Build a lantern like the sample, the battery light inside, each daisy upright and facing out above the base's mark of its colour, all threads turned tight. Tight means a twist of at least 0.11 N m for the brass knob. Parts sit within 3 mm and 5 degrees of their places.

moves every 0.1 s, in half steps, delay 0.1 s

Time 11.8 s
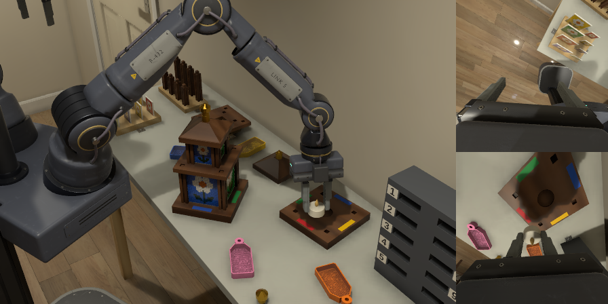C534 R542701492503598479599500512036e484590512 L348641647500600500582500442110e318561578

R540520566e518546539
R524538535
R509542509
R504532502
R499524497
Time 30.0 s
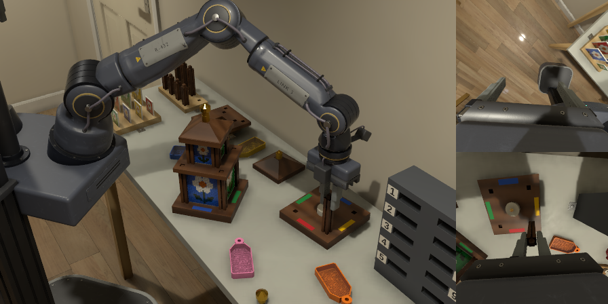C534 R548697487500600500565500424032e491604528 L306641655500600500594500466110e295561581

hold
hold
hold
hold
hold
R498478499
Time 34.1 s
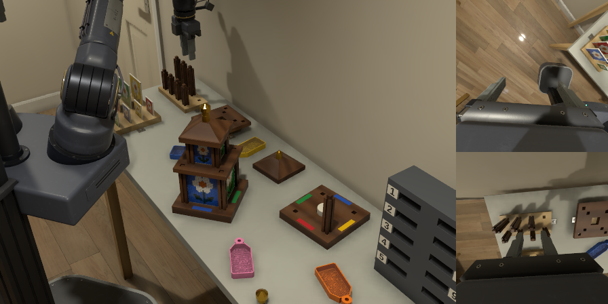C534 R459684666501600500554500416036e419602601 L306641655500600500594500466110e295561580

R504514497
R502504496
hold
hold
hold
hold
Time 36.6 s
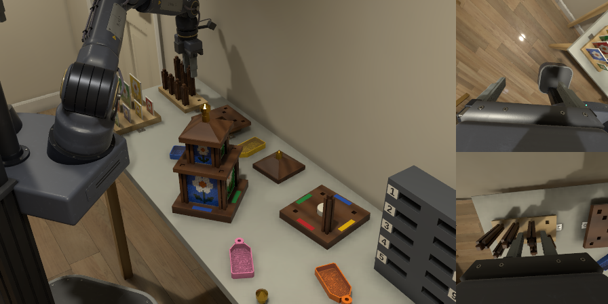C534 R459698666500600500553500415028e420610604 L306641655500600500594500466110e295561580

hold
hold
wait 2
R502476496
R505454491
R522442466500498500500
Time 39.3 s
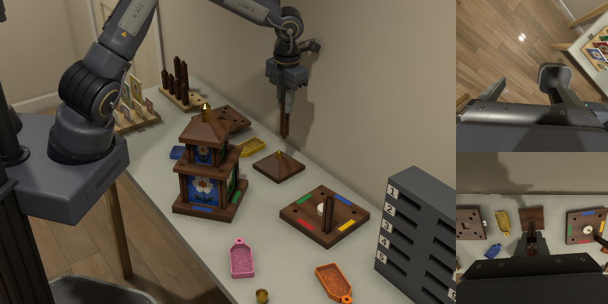C534 R531676557499600500561501421017e461579561 L306641655500600500594500466110e295561581

R573502385501496498500
R574506383
R576508384500498500500
R575510386498498499500e569568450
R575512381498496499500e568578438
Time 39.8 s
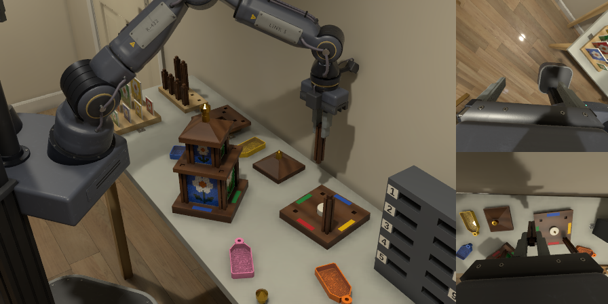C534 R550677528499600500563501422017e478589548 L306641655500600500594500466110e295561581

R571516390e562580429
R566520395501498498500e556586419
R545534426
R525546457
R510542485
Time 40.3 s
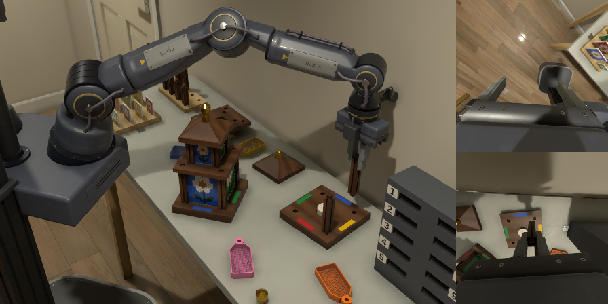C534 R566684504499600500565501424017e493610531 L306641655500600500594500466110e295561581

R503534495
R498526499
R497524501
R498514499
hold
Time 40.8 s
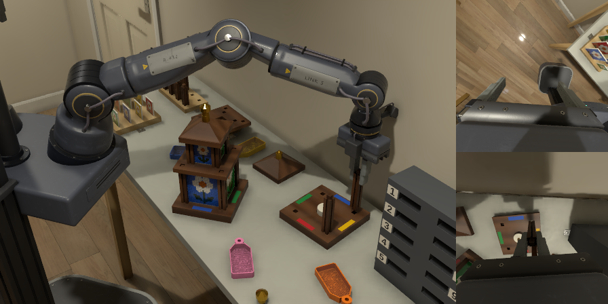C534 R567693503500600500564500424017e495616529 L306641655500600500594500466110e295561581

hold
hold
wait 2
R495496502
hold
R496496500
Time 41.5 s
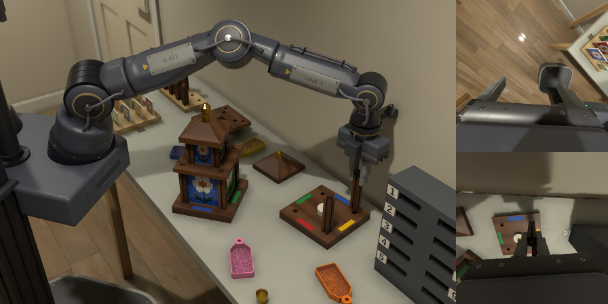C534 R567693503500600500564500424017e495616529 L306641655500600500594500466110e295561581

hold
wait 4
R498498499500498500500
R499500497
R498504495
R497506496
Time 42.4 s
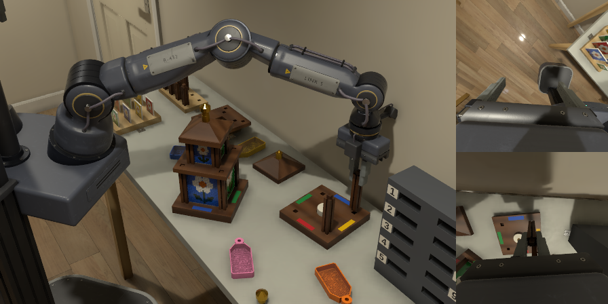C534 R567693503499600500565500424017e495616529 L306641655500600500594500466110e295561581

R498508499
R498510499
R498510499
R496510498
R496508498
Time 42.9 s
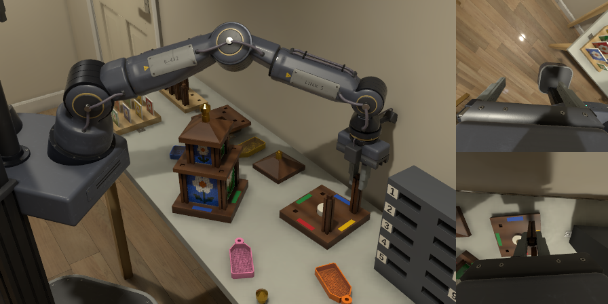C534 R567696503499600500565500424017e496617529 L306641655500600500594500466110e295561581

hold
hold
hold
hold
R498498499500500500515
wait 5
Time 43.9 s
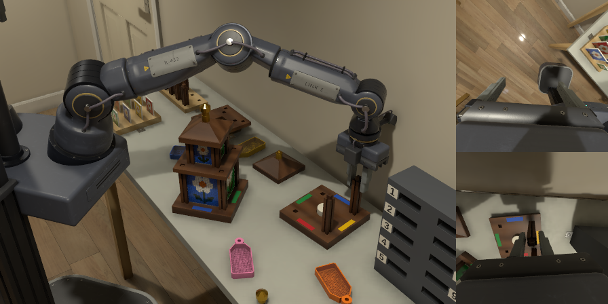C534 R567697503499600500565500424032e496618529 L306641655500600500594500466110e295561581

hold
hold
R496478498
R496456498
R498430499
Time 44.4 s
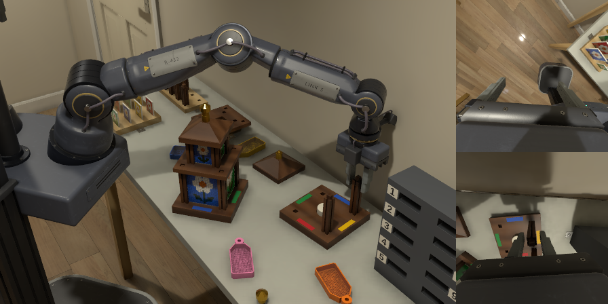C534 R567696503499600500565500424032e496617529 L306641655500600500594500466110e295561581

R498420499
R498430499
R498450499
R498474499
hold
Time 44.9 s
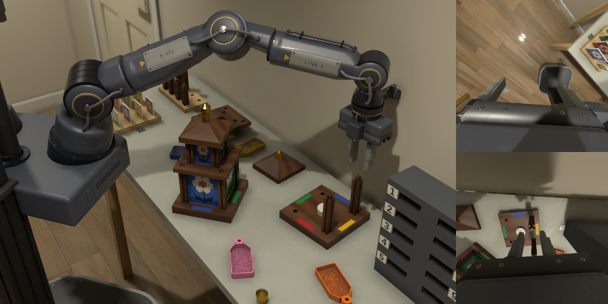C534 R567680503500600500565500424032e493610528 L306641655500600500594500466110e295561581

R496498498
hold
B501501500
B506508500
B515520500
B523531500
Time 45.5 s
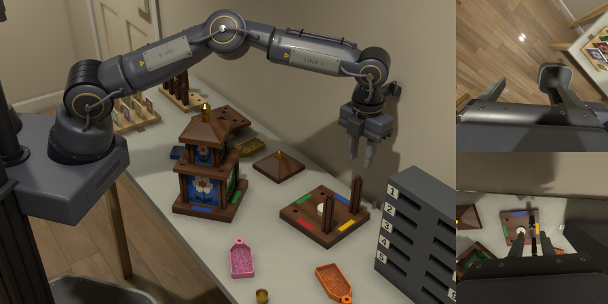C534 R566679504499600500565501424032e491610531 L306640656500600500594500466110e293561584

B526535500
B522530500
B514518500
hold
hold
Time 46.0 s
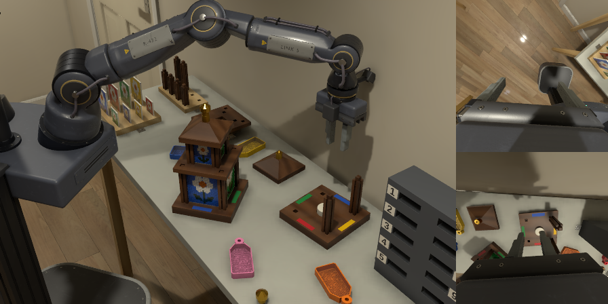C534 R556678520500600499565500424032e483610544 L295642672500600499594500466110e285561597

hold
hold
hold
hold
hold
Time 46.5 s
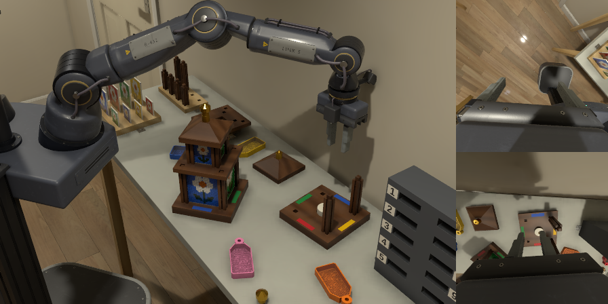C534 R556679519499600500565500424032e483610544 L296641671500600500594500466110e285561597

R496498500
R486498518
R473496540500502500504
R454496566
R437496587500502500500
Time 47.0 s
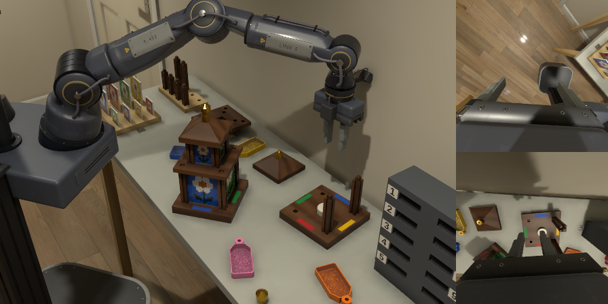C534 R554679523499600500565500424032e481606547 L296641671500600500594500466110e285561597

R426496603500502500500
R422496611500504500500
R418496618e434438567
R420496614500502500500e435448561
R418496618500504500500
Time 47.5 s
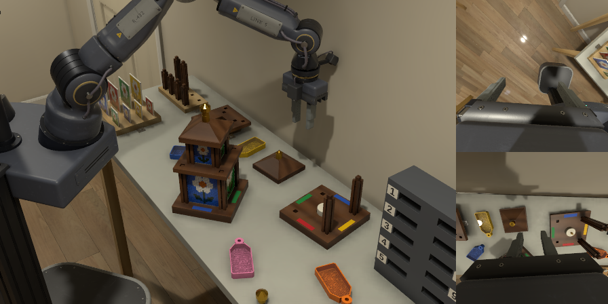C534 R535679552500600500563500422036e464585568 L296641671500600500594500466110e285561596

R418498618
R420498614
R418498618501502503500
R422496615502504501500e441482544
R420496619502504501500
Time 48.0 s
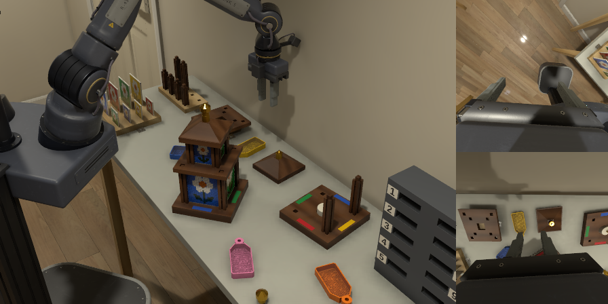C534 R515678582500600500561500421036e447577578 L296641671500600500594500466110e285561596

R419498620500504500500
R422498615
R421498617500502500500
R420498614502502501500e442510546
R418498618502504501500
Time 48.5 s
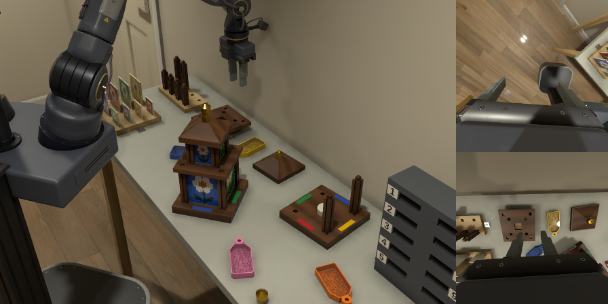C534 R495678612500600499558499419036e432576590 L296641671500600500594500466110e285561596

R420498619
R422498615500502500500
R423498613500502500500
R421498617502504501500
R421498617502504501500
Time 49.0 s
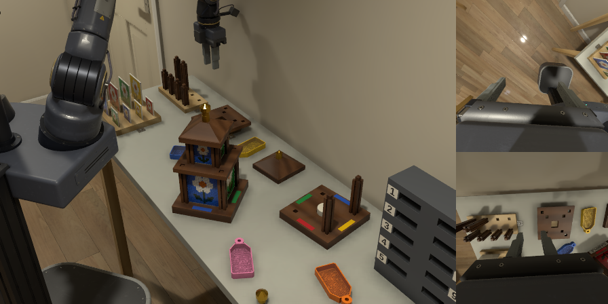C534 R474678643500600499556499417036e419582602 L296641671500600500594500466110e285561596

R423498613e459546549
R422498615500502500500
R431508602
R443520583502502501500
R467532550
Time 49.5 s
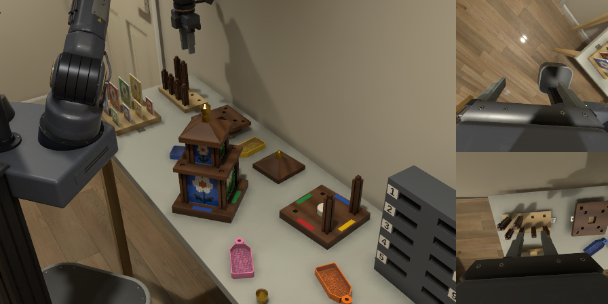C534 R457678669500600499554499416036e411593611 L296641671500600500594500466110e285561596

R486538522
R499536502
R502528496
R502516496
hold
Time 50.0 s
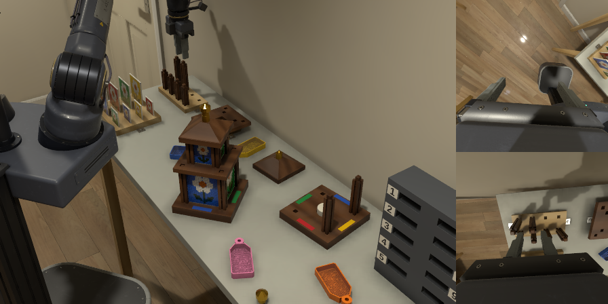C534 R452687676500600500554500416036e411600615 L296641671500600500594500466110e285561596

hold
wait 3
R503498495
hold
hold
hold
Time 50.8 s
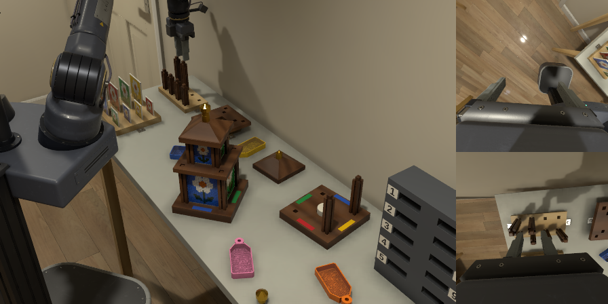C534 R453687676500600500554500416036e411600615 L296641671500600500594500466110e285561596

R501512498500502500500
R502526496
R502538496
R501538498501500498500
R501536498
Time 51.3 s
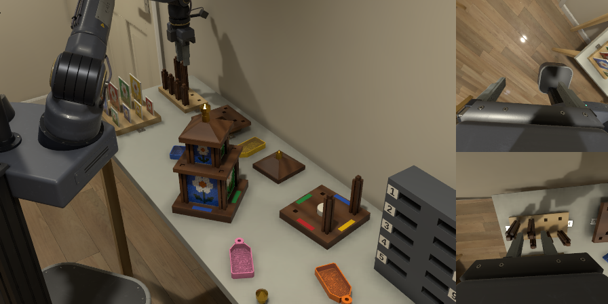C534 R453694676500600500553500415036e412603617 L296641671500600500594500466110e285561596

R502528496e497520510
R502516496
hold
hold
R499498497500500500472
hold
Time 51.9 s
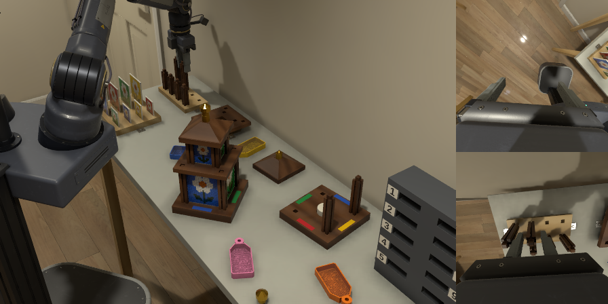C534 R453698676501600500553500415036e411605618 L296641671500600500594500466110e285561596

hold
hold
hold
hold
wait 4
R501476498
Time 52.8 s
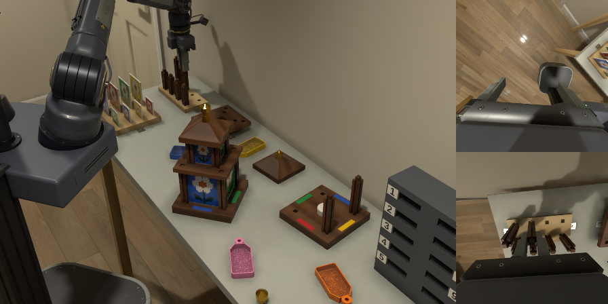C534 R453698676501600500553500415017e411605618 L296641671500600500594500466110e285561596

R504452493
R512426472
R524420445
R542438411500498500500
R554470384499496502500e514432451
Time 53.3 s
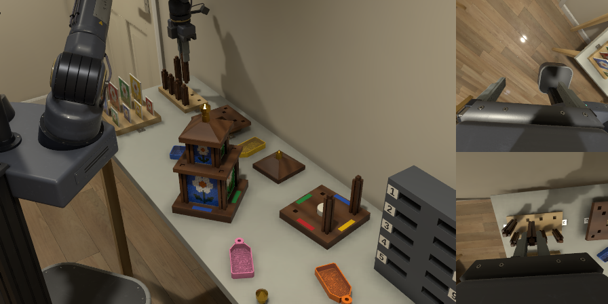C534 R455686671501600500553500415017e411596613 L296641671500600500594500466110e285561596

R561490369e523440451
R562496368500498500500e529448452
R562498368498496499500
R561498365
R559498369500498500500
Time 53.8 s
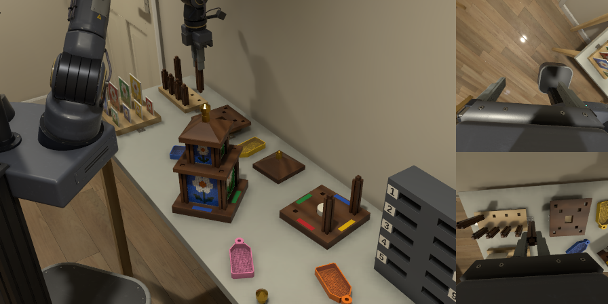C534 R470682639500600501556500417017e417580600 L296641671500600500594500466110e285561596

R563498366500498500500
R560498371500496500500
R560498371e545482449
R560498367498498499500
R560498367498496499500
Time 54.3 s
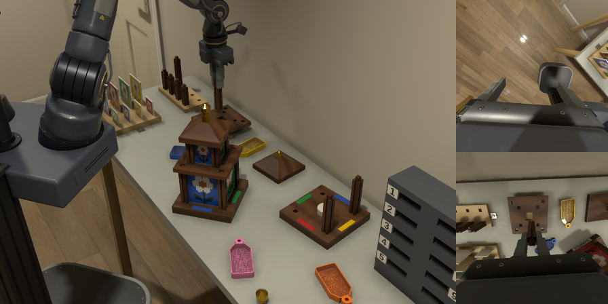C534 R485682606500600501558501418017e430572585 L296641671500600500594500466110e285561596

R558498370
R560498367500498500500
R561498369500498500500
R560496371500496500500
R558496370e550514461
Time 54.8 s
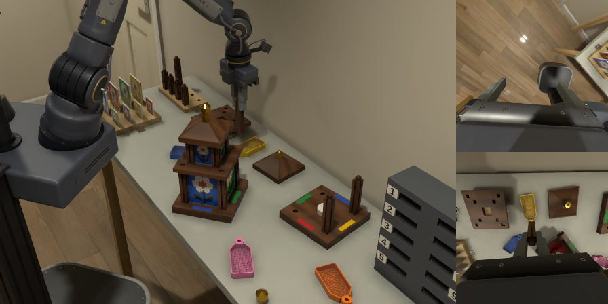C534 R501681572500600501560501420017e443570570 L296641671500600500594500466110e285561596

R560498367498496499500e552520464
R559498369e557528464
R559498369500496500500e559534461
R559498369e560540459
R560498367501498498500e562546455
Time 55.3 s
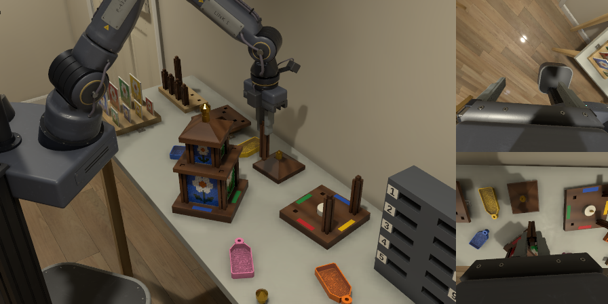C534 R516681539500600500562500422017e457576560 L296641671500600500594500466110e285561597

R558498370499498497500
R555502377
R539520408500498500500
R525540439500498500500
R509542473
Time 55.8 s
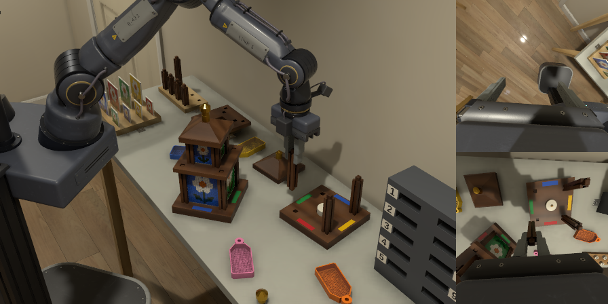C534 R530683509500600501564501423017e472589547 L296641671500600500594500466110e285561597

R502534492
R498528499
R496524500
R496514498
R498504499
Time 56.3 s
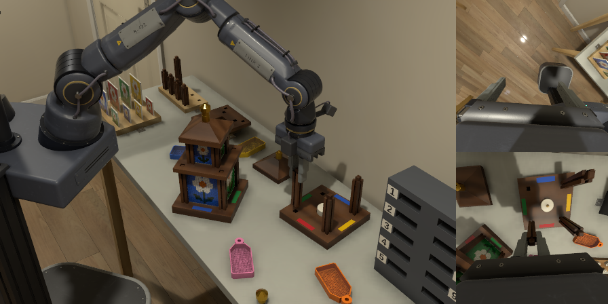C534 R532692506500600500564500424017e476595545 L296641671500600500594500466110e285561597

R498498499
hold
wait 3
R496498500
hold
hold
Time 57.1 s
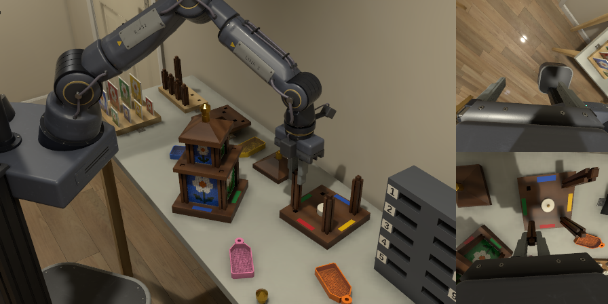C534 R531693506500600500564500423017e476595545 L296641671500600500594500466110e285561597

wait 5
R501500498
R501504498500498500500
R499508497
R496510498
R498510499
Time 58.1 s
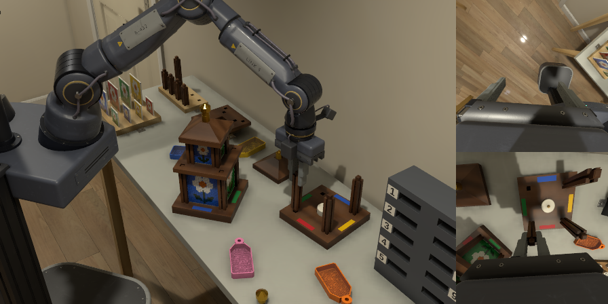C534 R532694506500600500565500424017e477596545 L296641671500600500594500466110e285561597

R498510499
R498508499
R498506499
hold
R498500499
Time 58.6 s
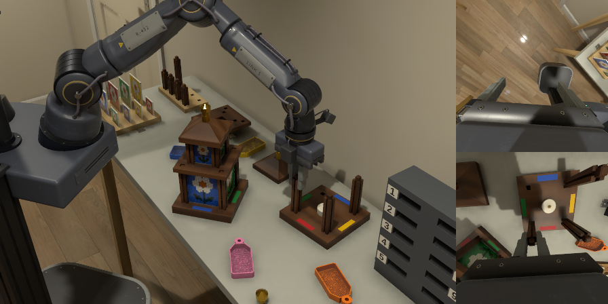C534 R532697506500600500565500424017e477598545 L296641671500600500594500466110e285561597

hold
hold
R498498499501500498515
hold
hold
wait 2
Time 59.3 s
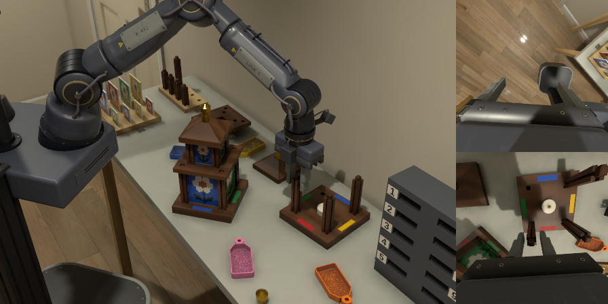C534 R532697506500600501565500424032e477597545 L296641671500600500594500466110e285561597

hold
hold
R498496499
R498478499
R497454501
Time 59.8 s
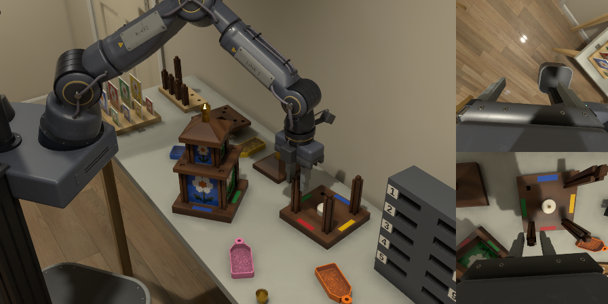C534 R532695506500600501565500424032e477597545 L296641671500600500594500466110e285561597

R493424510e475460514
R485410524500502500504
R467430564
R448470599499502502500
R438492623499502502500
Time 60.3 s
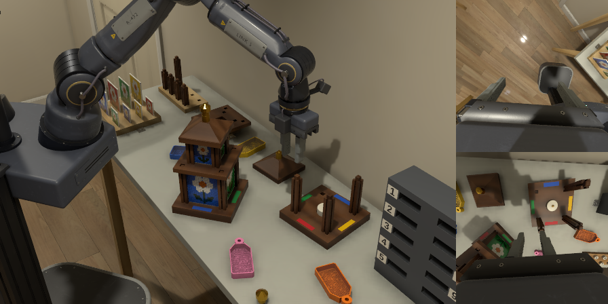C534 R526680518500600500564500423036e466583552 L296641671500600500594500466110e285561597

R436496627500504500500
R437496625
R437496625500502500500e440464541
R441498622500502500500
R440498624500502500500
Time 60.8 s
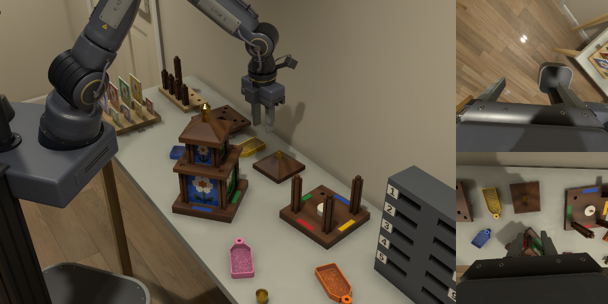C534 R510679550501600500562499422036e450572562 L296641671500600500594500466110e285561597

R440496624502502501500
R437496625502502501500
R439498622500504500500e452494549
R438498628e450500557
R439496626502502501500e451504556
